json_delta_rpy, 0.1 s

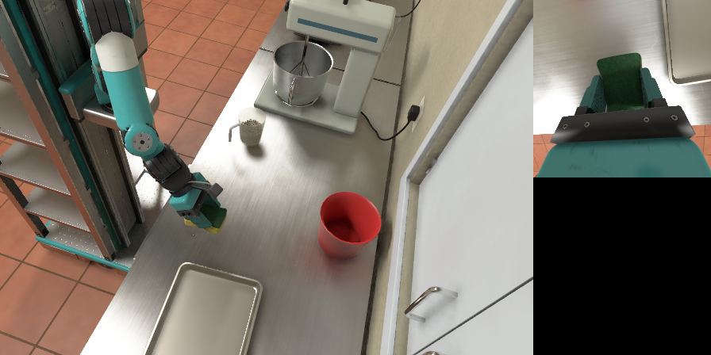R 613 -367 109, 56 0 -83, 2 -100 2, 53. Camera 840 -851 942, -12 61 -78, 95 30 9

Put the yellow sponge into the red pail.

{"arm": {"position": {"x": -9.0, "y": -3.7, "z": -14.6}, "rotation": {"roll": 0.4, "pitch": 0.2, "yaw": 0.0}, "grip": 0.54}}
